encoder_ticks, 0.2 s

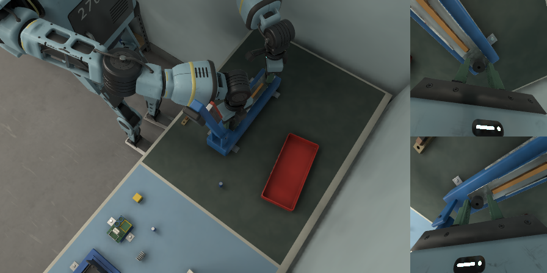R joints 88 -4 -104 33 -87 75 62, 582 -50 88, 0 -6 -100, 39 92 -5, 37. L joints 78 14 -73 44 -113 83 -119, 603 181 87, 1 0 -100, -54 84 -1, 38. Torso joints 510. Base. Camera 773 -463 1055, -23 31 -92, 85 52 -4
3052,1999,859,2429,1054,2907,2756,37,2936,2206,1223,2554,763,2992,696,38,510,0,0,2048

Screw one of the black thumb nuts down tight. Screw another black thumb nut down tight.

3049,1996,863,2419,1052,2911,2493,37,2930,2206,1237,2559,748,2998,952,38,510,0,0,2048
